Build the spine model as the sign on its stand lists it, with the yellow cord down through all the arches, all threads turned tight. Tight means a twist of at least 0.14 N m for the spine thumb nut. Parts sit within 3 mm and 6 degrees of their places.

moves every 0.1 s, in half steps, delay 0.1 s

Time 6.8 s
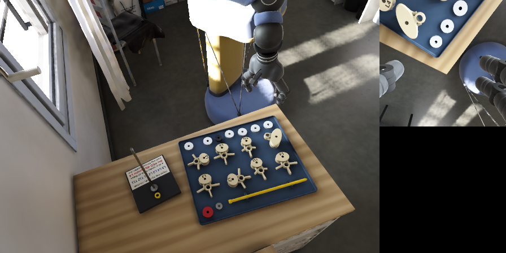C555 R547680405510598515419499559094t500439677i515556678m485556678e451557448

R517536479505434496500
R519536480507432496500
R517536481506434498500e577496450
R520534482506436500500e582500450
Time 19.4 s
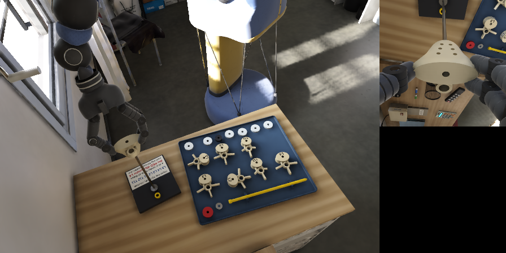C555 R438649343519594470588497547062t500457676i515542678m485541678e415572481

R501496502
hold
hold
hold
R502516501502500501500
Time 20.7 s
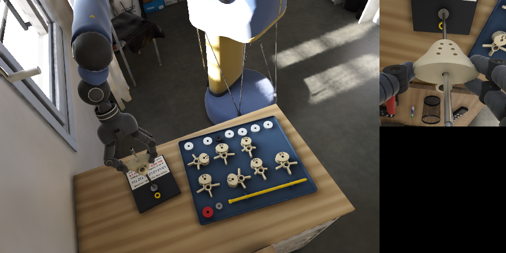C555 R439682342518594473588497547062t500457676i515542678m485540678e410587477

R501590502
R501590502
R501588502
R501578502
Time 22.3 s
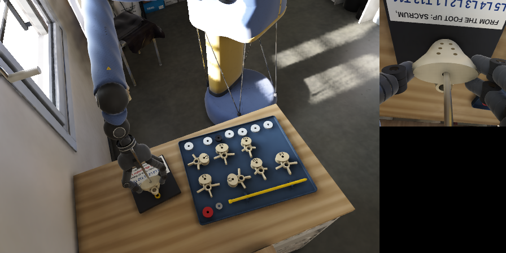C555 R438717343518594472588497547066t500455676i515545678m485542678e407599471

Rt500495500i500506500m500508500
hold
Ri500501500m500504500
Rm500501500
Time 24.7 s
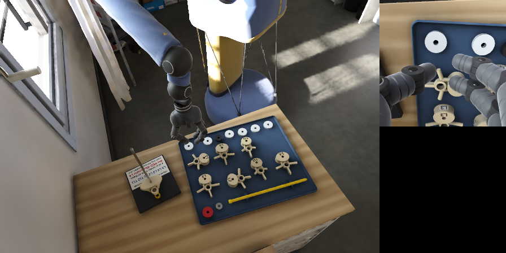C555 R480717389501600494598500522015t500482674i515520677m485518677e410594470

R557504532511508501500t500496502i500501501m500503501e523504456
R540502524506506500500m500502501e522488469
R526500518504504501500e517486479
R513498511e511494487
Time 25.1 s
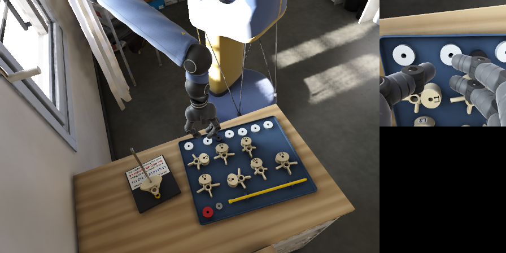C555 R490718394500600499599500517019t500479676i515520678m485521678e414592463

R505498503
hold
hold
R503510503
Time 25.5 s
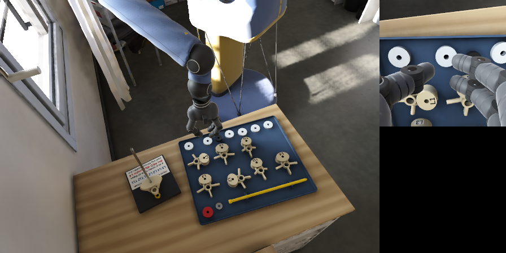C555 R490718395500600500599500517020t500478676i515520678m485521678e415592463

R507526504
R509540504
R507546502
R503538503
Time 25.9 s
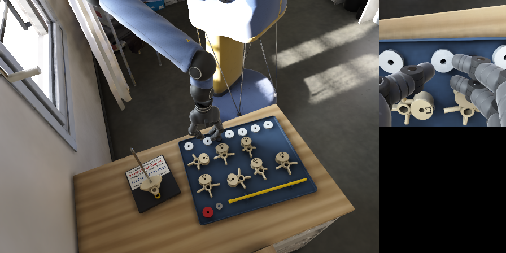C555 R492726395500600500599500517020t500478676i515520678m485521678e416595459

R501526504
R501510504
R501500502
hold
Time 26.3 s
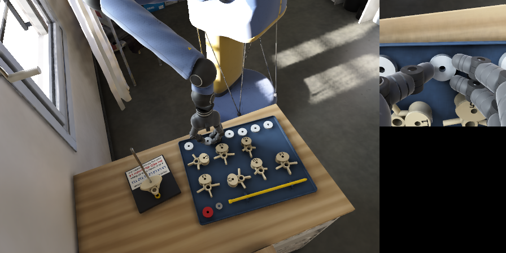C555 R492730395500600500599500517020t500478676i515520678m485521678e416596458

Rt500499500
hold
R501496502t500499501
R501494502t500503501i500497501m500496500
Rt500504500i500496500m500495500
Rt500505500i500495500m500495500
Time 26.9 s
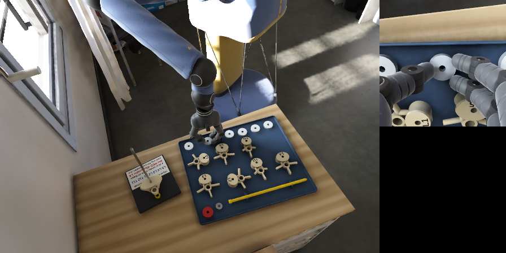C555 R492730395500600500599500517016t500480677i515519678m485519678e416596458

Rt500506500i500495500m500499500
Ri500500501
Rt500505500i500501500
Rt500503499i500496499m500496499
Rt500508496i500492497m500492497
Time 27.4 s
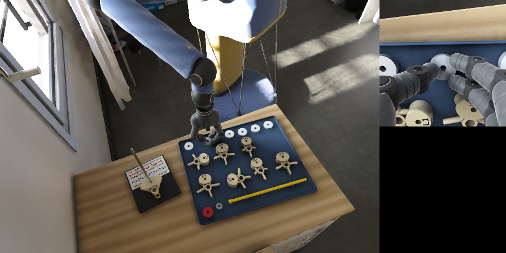C555 R492730395500600500599500517011t500484677i515517679m485518679e416596458

Rt500512494i500488496m500488496
Rt500514493i500487495m500487495
Rt500514494i500488495
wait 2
R501478502
R502456501
R510436499
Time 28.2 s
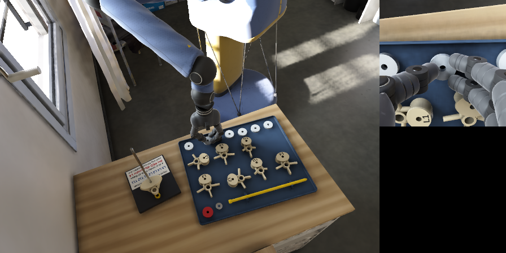C555 R492725395500600500599500517011t500484677i515517679m485518679e416595460

R522434496
R553456489e515526465
R585484478e526558430
R604502471
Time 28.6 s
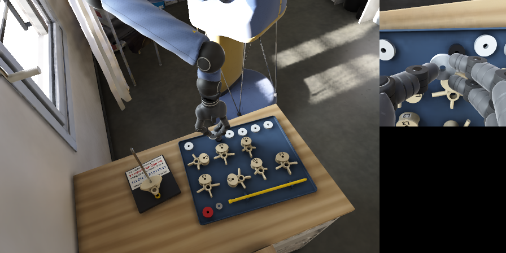C555 R503716392500600499599500517011t500484677i515517679m485518679e419599453

R608506472
R586504482
R556502491
R538498494
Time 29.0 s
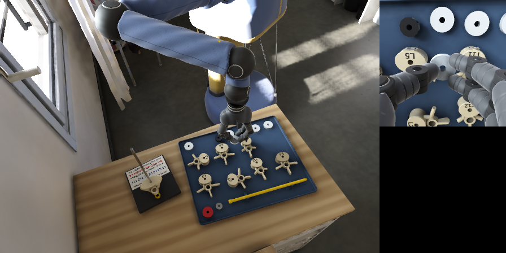C555 R521718387500600500599500517011t500484677i515517679m485518679e427614437

R534498495e520522474
R535500492e522508475
R533500493e523502477
R532500495e521500480
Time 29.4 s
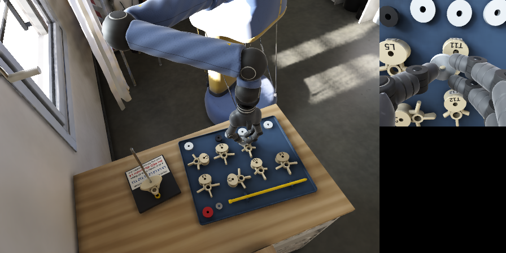C555 R529718385500600500599500517011t500484677i515517679m485518679e433618431

R528498496e520498482
R516498498e510496491
R506498500499500498500
R501496502
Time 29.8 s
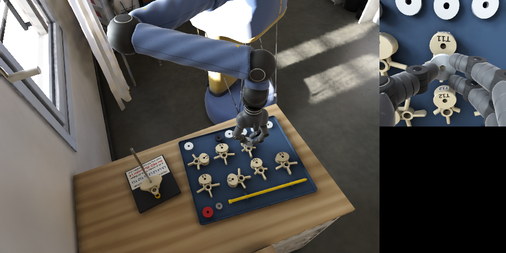C555 R533719384500600500599500517011t500484677i515517679m485518679e436618428

hold
R499496504
R498498515e500476506
R496502530e500446515
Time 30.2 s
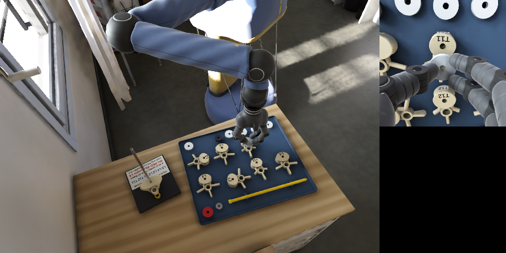C555 R532719385500600500599500517011t500484677i515517679m485518679e435616429

R495504543e500428521
R494508545e503432520
R494512531e508452512
R495516514e508470506
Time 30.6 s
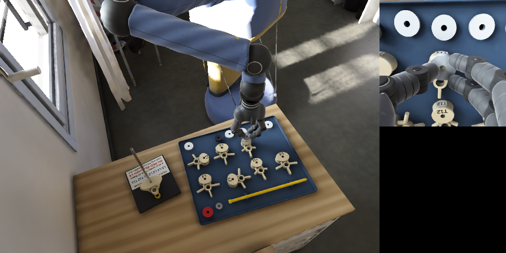C555 R531721393500600500599500517011t500484677i515517679m485518679e436602432

R499510504e506490500
R501500502500498500500e502498499
R501496504
R499496504500500500500
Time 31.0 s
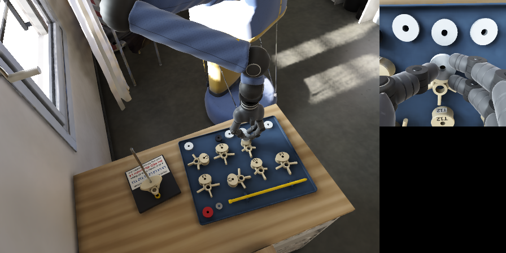C555 R531723393500600500598500518011t500484677i515517679m485518679e437600432

hold
Rt500509496i500492497m500491497
Rt500501498i500499498m500497498
Rt500495499i500503499m500502499
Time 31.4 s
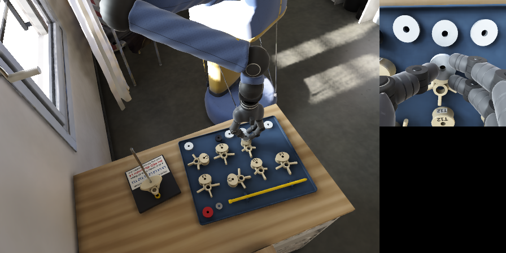C555 R531723394500600500598500517011t500483677i515517678m485518678e436600433

Rt500494500i500504500m500503500
hold
R501496502t500495501i500505501m500505501
R501490502496500499500t500488500i500512500m500512500
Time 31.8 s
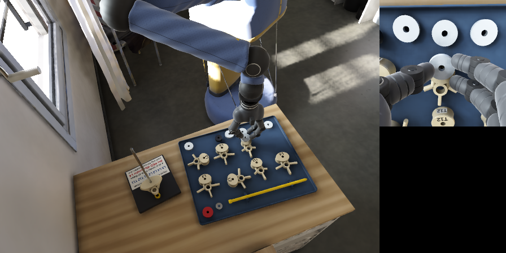C555 R531723394500600500598500517021t500477676i515521678m485521678e436600433

R499486504491500498500t500488500i500513500m500513500
R499490504482500497500
R497498505472500495500
R496502507465500495500
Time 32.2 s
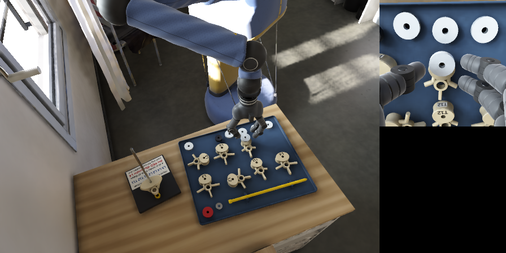C555 R531722393502599487598500517045t500466677i515533678m485533678e434595437

R496504507465500493500
R498504507473500493500
R500500506482500497500
R501498504491500498500
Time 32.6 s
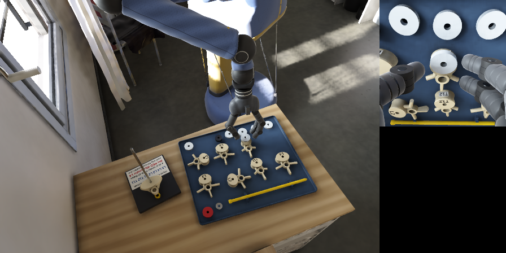C555 R530723394505594467599500517046t500465677i515533678m485534678e432591442

R501498502
hold
hold
R501506502
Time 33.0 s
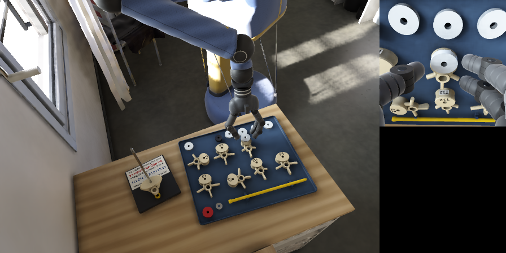C555 R530723394506594466599500517046t500465677i515533678m485534678e431591442

R500516500
R500518500
R501514502
R501506502
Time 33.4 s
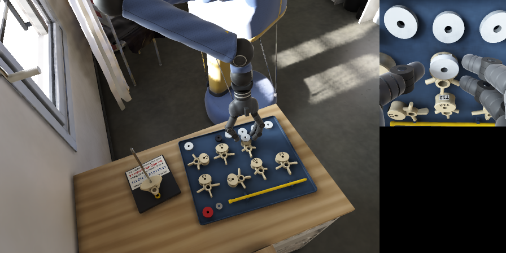C555 R530727394506594466599500517046t500465677i515533678m485534678e432593441

R501500502
hold
Rt500504500i500495500m500495500
Rt500505500
Rt500505500i500495500m500494500
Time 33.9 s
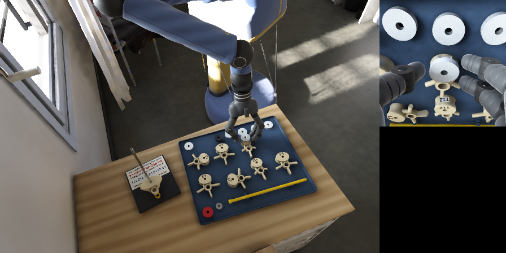C555 R530727394506594466599500517040t500468676i515530678m485531678e432593441

Rt500505500i500495500m500495500
Rt500505500i500495500m500495500
Rt500505500i500495500m500495500
Rt500499500i500499500m500495500
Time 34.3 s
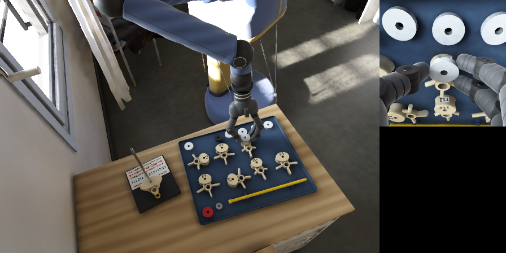C555 R530727394506594466599500517030t500473677i515526679m485525678e432593440

Rt500502499i500497499m500498499
Rt500509497i500493498m500495498
Rt500513496i500492497m500493497
Rt500511497
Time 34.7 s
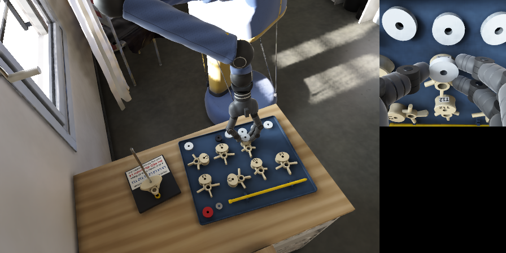C555 R530727394506594466599500517027t500474676i515525678m485524678e432593440

Ri500491497m500493498
hold
hold
R501476502
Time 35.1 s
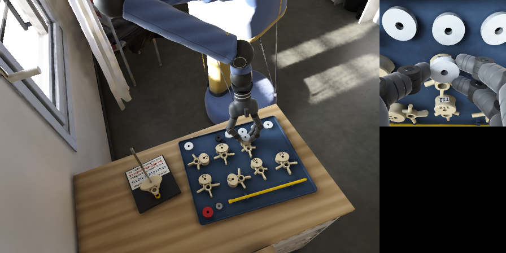C555 R530727394506594466599500517027t500475676i515525678m485523678e432593440

R498452501
R485424498
R470402490
R448398477
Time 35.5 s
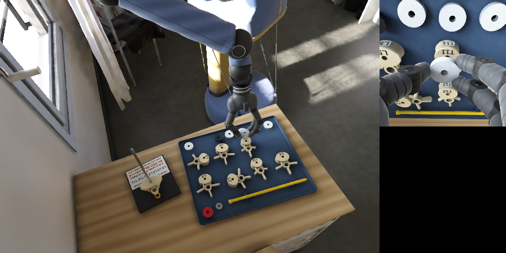C555 R527712392506594466599500517027t500475676i515525678m485523678e429582450

R427408468500502500500t500511496i500490497m500493498
R417416461t500512496m500492498
R412418460500502500500
R412418460
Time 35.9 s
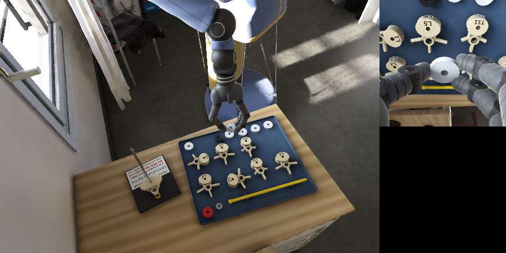C555 R509694383506594466599500516026t500475676i515525678m485523678e423569471

R413418462501502502500
R413418462
R414418459500502500500
R414418459500504500500
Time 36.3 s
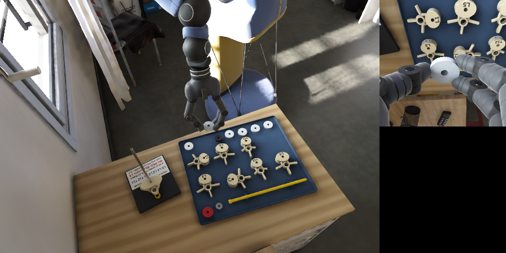C555 R490676374506594467599499515026t500475676i515525678m485523678e420562486

R414418459
R414418459499502502500e497490526
R414418459e485514513
R412422458498502501500
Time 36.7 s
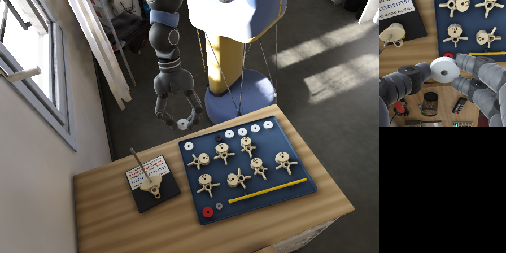C555 R470658365505594466599500514026t500475676i515525678m485523678e418560493

R412428454t500513495i500488496m500490497
R414444443501504502500
R416464430
R425490425t500513496
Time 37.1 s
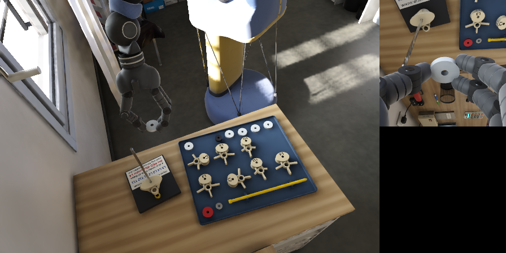C555 R450646352505594467599499512026t500475676i515525678m485523678e421558490

R440508432499502502500
R459512451
R477510469
R492504488496502501500
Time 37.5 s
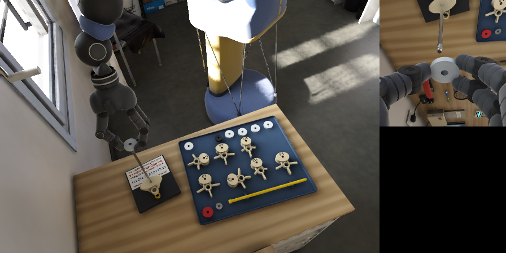C555 R440649340504594467599500512026t500475676i515525678m485523678e424560481

hold
hold
hold
hold
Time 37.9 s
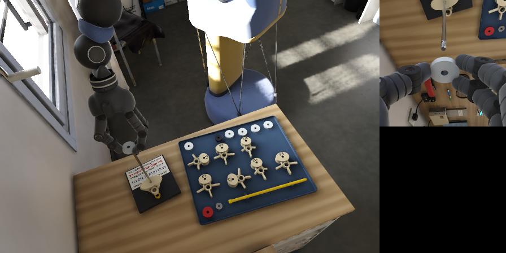C555 R440649340504594466599500511026t500475676i515525678m485523678e423560481

hold
hold
R502498501
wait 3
R497504513506500498500
R494512524510500499500
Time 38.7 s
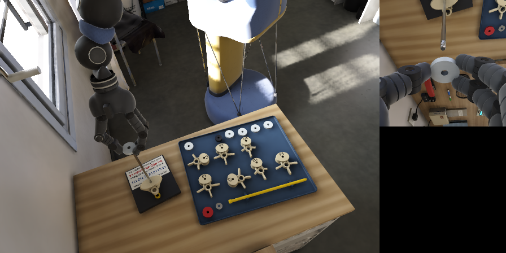C555 R440650340504594467599499511026t500475676i515525678m485523678e424560480

R493518521508500500500
R497518511506500498500
R499516504
R501512502
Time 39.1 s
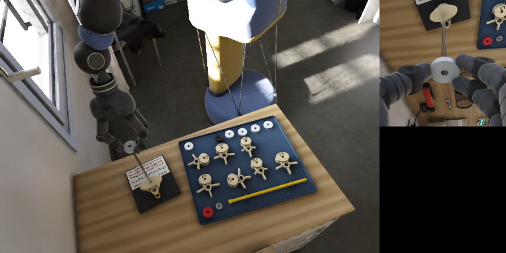C555 R439654343505596472599498511026t500475676i515525678m485523678e423561479

hold
R501498504
hold
hold
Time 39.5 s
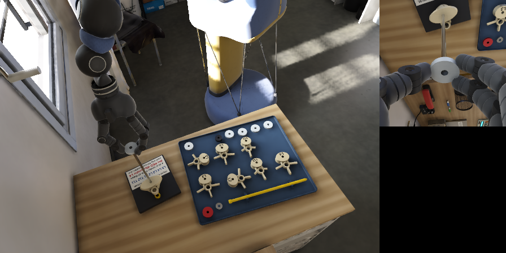C555 R439655343505596472599498511026t500475676i515525678m485523678e423561479

R499506504494500500500
R499514504487500499500
R500516506487500499500
R502516506491500498500
